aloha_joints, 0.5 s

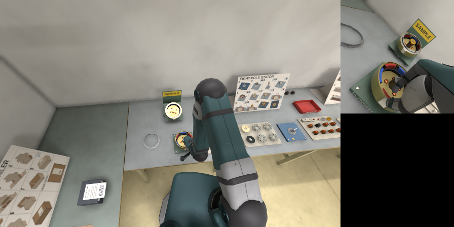R joints -26 61 139 -61 1, 373 171 883, 5 3 -100, 90 43 6, 5, tips 15 32 124, 16 61 126, 7 43 73. Torso joints 817. Base. Head 14 55. Camera 10 191 1758, 56 14 -82, 24 -97 0
[-0.456, 1.073, 2.418, -1.057, 0.015, 0.06, 0.015, 0.032, 0.124, 0.016, 0.061, 0.126, 0.007, 0.043, 0.073, 0.817, 0.000, 0.000, 0.000, 0.244, 0.959]

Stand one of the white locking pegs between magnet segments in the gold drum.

[-0.455, 0.953, 2.485, -1.003, 0.014, 0.06, 0.015, 0.032, 0.124, 0.016, 0.061, 0.126, 0.007, 0.043, 0.074, 0.817, 0.000, 0.000, 0.000, 0.243, 0.959]
